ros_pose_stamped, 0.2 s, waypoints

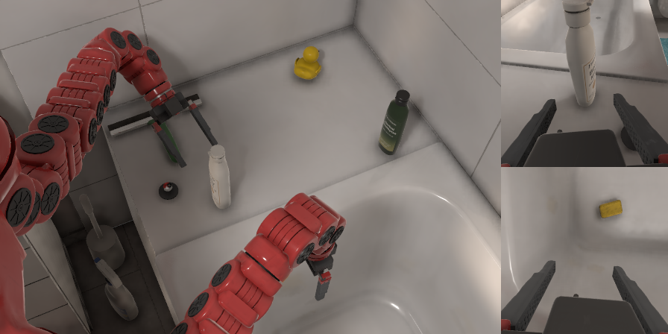R 600 24 107, 0 0 -100, 0 -100 0, 80. L 507 407 108, 23 -80 -56, -96 -27 0, 80. Camera 277 -412 1322, 22 50 -84, 91 -42 -1
right_pose: {position: {x: 0.5999, y: 0.0240, z: 0.1068}, orientation: {x: 1.000, y: 0.000, z: -0.001, w: 0.001}}
right_gripper: {position: 0.0800}
left_pose: {position: {x: 0.5067, y: 0.4070, z: 0.1084}, orientation: {x: 0.705, y: -0.531, z: 0.375, w: 0.283}}
left_gripper: {position: 0.0800}

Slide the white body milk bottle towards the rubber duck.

right_pose: {position: {x: 0.6006, y: 0.0239, z: 0.0806}, orientation: {x: 1.000, y: 0.000, z: -0.001, w: 0.001}}
left_pose: {position: {x: 0.5063, y: 0.4072, z: 0.0824}, orientation: {x: 0.705, y: -0.531, z: 0.375, w: 0.283}}
